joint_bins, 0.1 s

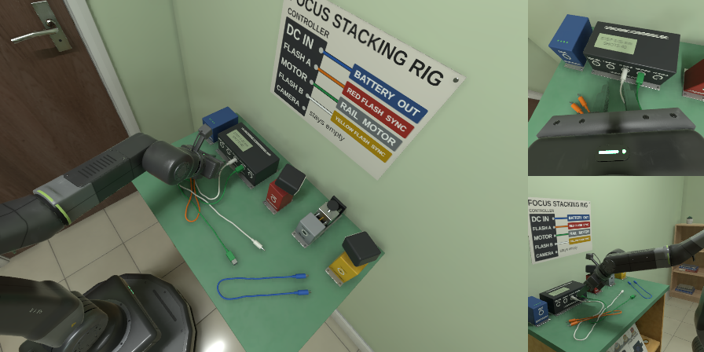R joints -14 9 92 0 34 -1, 581 63 90, 69 17 -71, 25 -97 1, 25. Torso joints 135. Base. Camera 303 -316 701, 46 33 -82, 70 -71 10

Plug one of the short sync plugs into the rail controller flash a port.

130 128 125 146 134 104 57 128 128 128 128
